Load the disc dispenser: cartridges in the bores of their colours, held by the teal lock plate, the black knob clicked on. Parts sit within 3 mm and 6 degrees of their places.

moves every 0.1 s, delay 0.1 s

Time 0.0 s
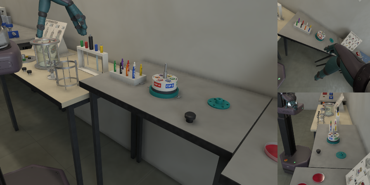C526 R447532405500600500584500554096t515488623i521606624m504606625r487607622l472604602e369442441

hold
B500496503
B501487510
B503475520
R502501497 B504463529
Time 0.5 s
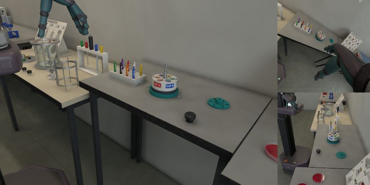C526 R451532404500600500582500557096t515488623i521606624m504606625r487607622l472604602e372442438

B505452536
B506445542
B507440546
B508438548
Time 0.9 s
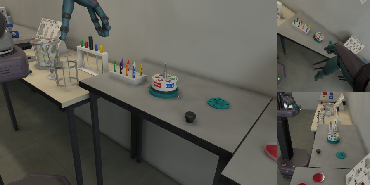C526 R470532398500600500575500567096t515488623i521606624m504606625r487607622l472604602e387442422

B508439548
B508443546
B506448541
B505456535
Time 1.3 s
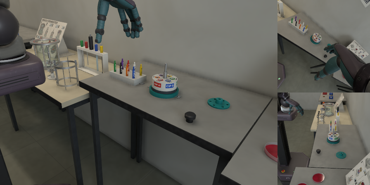C526 R493532396500600500564500576096t515488623i521606624m504606625r487607622l472604602e406442408

B504466527
B502478518
B501490508
hold
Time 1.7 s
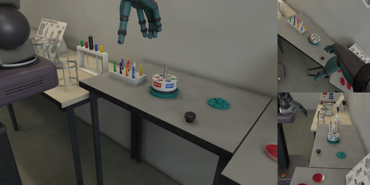C526 R502532396500600500560500580096t515488623i521606624m504606625r487607622l472604602e415442403

hold
hold
hold
hold
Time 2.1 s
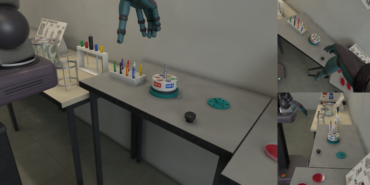C526 R501532396500600500560500580096t515488623i521606624m504606625r487607622l472604602e415442403

hold
hold
hold
Ri499500500m500496500
Ri497500500m500476497r500484501l500495502
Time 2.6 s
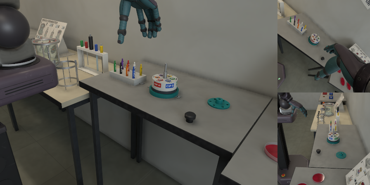C526 R501532396500600500560500580096t515488623i521606624m504606625r487607622l472604602e415442403

Ri496500500m501449480r500456492l502471507
Ri495500500m502445456r502438465l506442491
Rm502465456r503452448l507441463
Rm501487473r503478457l505466455
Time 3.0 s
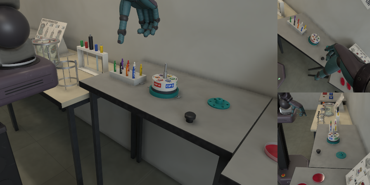C526 R501532396500600500560500580072t515488623i515605624m506545582r490541580l479540583e415442403

Rr501496479l501493468
Rm500499495l500501487
Rr500500496l500500494
R499501505t500509502i500485502
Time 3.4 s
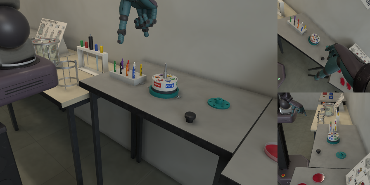C526 R501532396500600500560500580072t515488623i515605624m506544575r490540569l479539561e415442403

R499503518t500512502i500483502
R499506533t500512501i500485501
R498509548500501500500t500511500i500489500
R498511557t500509500i500489500
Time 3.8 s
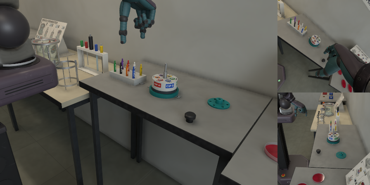C526 R501534406500600500560500580049t515502625i515587626m506544575r490540567l478539559e412442405

R497513561501502499500t500510500i500489500
R497513561t500510500i500489500
R497514561t500509500i500488500
R497514561500501500500t500509500i500488500
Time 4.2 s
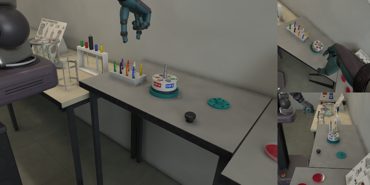C526 R499539429500600500561499579030t515513625i515573626m506544574r490540567l478539559e409442406

R497515562501502500500t500509500i500494500
R497515562501502499500t500510500i500496500
R498515561t500506499i500496499
R498516560501501499500t501516496i502481494m500500498r500501498l501501499
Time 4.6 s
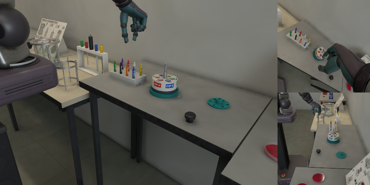C526 R497545452501600501563499578016t515524625i515565626m506544574r490540567l478539559e414442406

R498517560t500504499i500498499m500500499r500500499l501500500
R497517561501501499500t501515496i502488496m500500498r500500498l500500499
R497518561501501499500t499496502i498510503m500500501r500500501l500500501
R497519560501502499500t500502500i500499500m500499500r499500500l500501500
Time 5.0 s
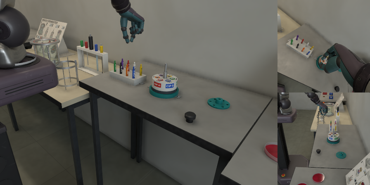C526 R495551474501600501564498577000t516536622i517554623m506544573r490540565l479539559e425444410

R498520560t499493502i498510502m500500501r500500501l500500501
R497522559i499506501m500500501
R497524558501501499500
R497527556501502499500
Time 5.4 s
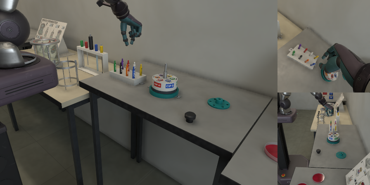C526 R494560496502600502565498576010t515529624i515564625m506544574r490540566l479539560e432448426

R497530554
R497534547
R498537535501501499500
R499537521
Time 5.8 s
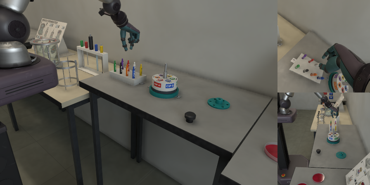C526 R492572514502600502566497575010t515529624i515564625m506544575r490540566l479539560e435456446

R499531509
R499522502
R500511499
hold
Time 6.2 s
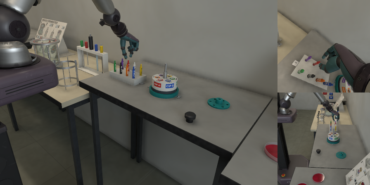C526 R492581517503600503567496574010t515529624i515564625m506544575r490540566l479539560e439461451

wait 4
R500499498
hold
hold
R499499498
hold
hold
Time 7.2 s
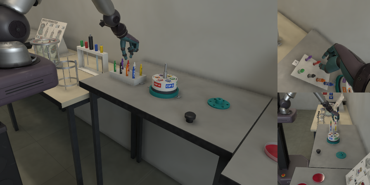C526 R492581516503600503567496574010t515529624i515564625m506544575r490540566l479539560e439461451

R500503500
R499506500
R499511500
R500513499
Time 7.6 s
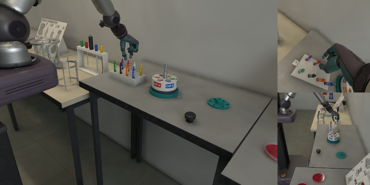C526 R492583517503600503567496574010t515529624i515564625m506544575r490540566l479539560e440462452

R500513499
R500512499
R500509499
R500506499
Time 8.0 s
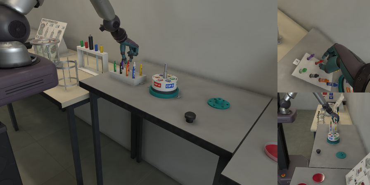C526 R492588517503600503567496574010t515529624i515564625m506544575r490540566l479539560e443465454

R500503499
hold
hold
hold
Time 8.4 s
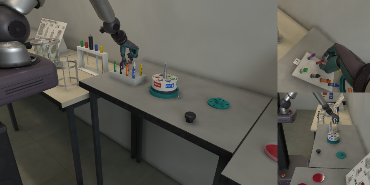C526 R492589517503600503567496574010t515529624i515564625m506544575r490540566l479539560e443466454

R500501499t500505500i500496500
R500503498
Ri500496500
R500499498t500504500i501495500
R500485499t500503500
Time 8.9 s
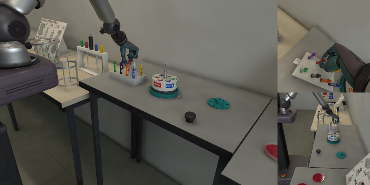C526 R492590517503600503567496574003t515534624i516560625m506544575r490540566l479539560e444466454

R500470499500501500500t500503500i501495500
R502454496500504500500t500502499i500497499m500500499
R504445491500508500500t501506498i501493497m500500497r500500497l501500498
R511443480500513501500t501507498
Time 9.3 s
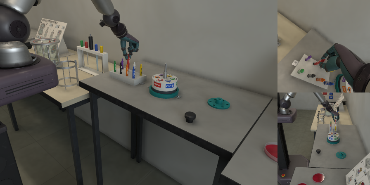C526 R493576516503600503570496571002t515534624i516557625m506544574r490540566l479539559e434459450

R517447470500516501500t501509498i501493498m500500497l501500497
R524456461500517500500m500500497r500500497l501500497
R528464455500517500500t501508498m500500497
R531471451499517500500m500500497r500500497l500500498
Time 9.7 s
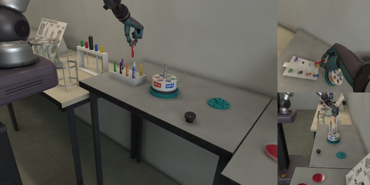C526 R501559503503600502583496555001t515535624i516558626m506544570r491540562l480539556e421453446

R532477448499517500500
R533484446500517500500m500500497r499501498l500501498
R534490445500517500500
R535497444500518500500
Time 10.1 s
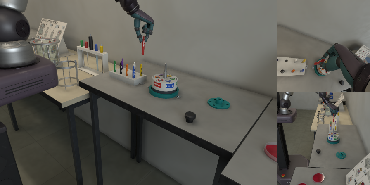C526 R514552485503600502593497536001t515535624i516558626m506544567r490540559l479540554e421451442

R534504445499518500500m500500498r500501498l500501499
R532515449499517499500
R528526454500516499500
R519536468500514500500
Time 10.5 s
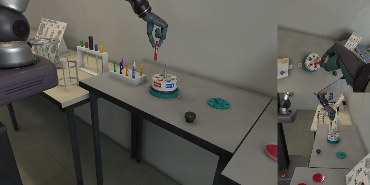C526 R527557467503600501599497515001t515535624i516558626m506544565r490541558l478541553e428454445

R510540481500510500500
R503536492
R500528497
R499516498500501500500
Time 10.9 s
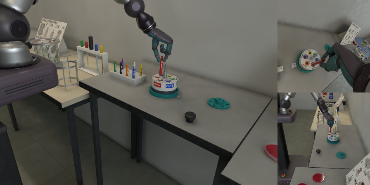C526 R530570462503600500600497506001t515535624i516558626m506544565r490541558l479541553e436460451

R499507499
hold
hold
hold
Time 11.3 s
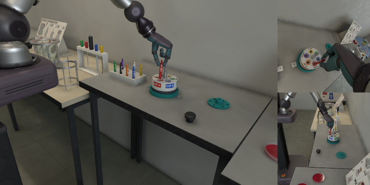C526 R530572462503600500600497505001t515535624i516558626m506544565r490541558l479541553e437461451

R500502500500500499500
R500505500500500498500
R499508500
R499511500
R500514499
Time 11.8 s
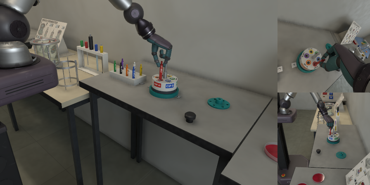C526 R530574462505600500600495505001t515535624i516558626m506544565r490541558l479541553e438462452

R500517499
R500518499
R499518499
R499515499
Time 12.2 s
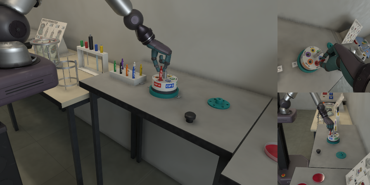C526 R530581463505600500600495505001t515535624i516558626m506544565r490541558l479541553e442465454

R500510499
R500505499
hold
R499500499
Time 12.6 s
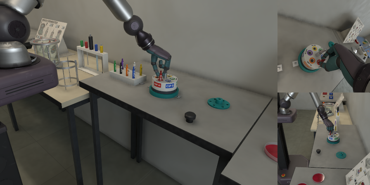C526 R530584462505600500600495505001t515535624i516558626m506544565r490541558l479541553e444466454

hold
hold
Rt500505498i501494498r500501500
R500499499t500502500i500498500
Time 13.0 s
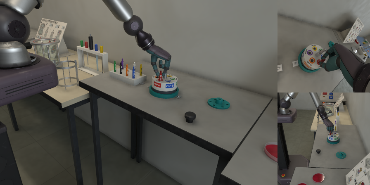C526 R530584462505600500600495505001t515535624i516558626m506544565r490541558l479541553e444466454

R500498499t500499500i500501500r500499500
R500495499t500497500i499503500r500499500
R499486499t500496500i499504500
R499473499
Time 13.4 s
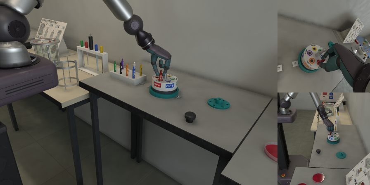C526 R530582462505600500600495505005t515532624i515560626m506544565r490541558l479541553e443465454

R498460503498500500500i500503500m500500502r500500502l500500502
R496452508496500500500t500498500i500503500m500498504r500500504l500499502
R489454522493500500500m500499507l501497503
R483461534491500500500l501498503
